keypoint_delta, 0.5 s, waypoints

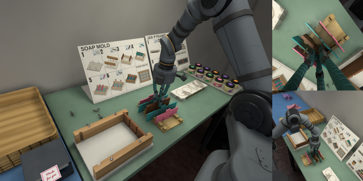R 149 477 599, 0 100 0, 56 0 -83, 16. Base. Camera 539, 5 57 82, 100 -8 0

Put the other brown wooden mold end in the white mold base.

R495429495510500486491500514 B500500500
